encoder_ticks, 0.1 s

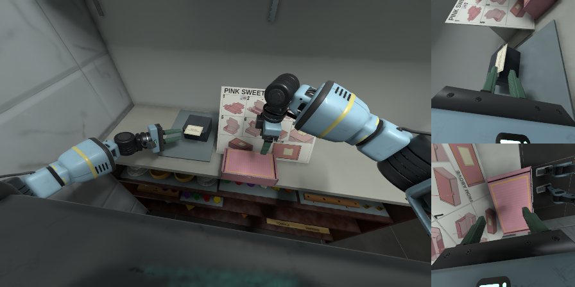R joints 89 23 -76 86 75 -98 -29, 514 -106 1003, 3 -1 -100, -100 2 -3, 80. L joints 49 53 -55 84 149 -26 10, 570 250 932, 61 -76 -25, -34 3 -94, 25. Torso joints 497. Base. Head 9 49. Camera 118 12 1419, 65 10 -75, 15 -99 0
3065,2313,1188,3031,2907,937,1723,80,2603,2656,1418,3000,3742,1752,2164,25,497,0,0,2048,2147,2602

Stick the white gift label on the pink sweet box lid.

3064,2312,1187,3030,2907,938,1723,80,2593,2618,1451,2979,3690,1748,2200,25,497,0,0,2048,2146,2602
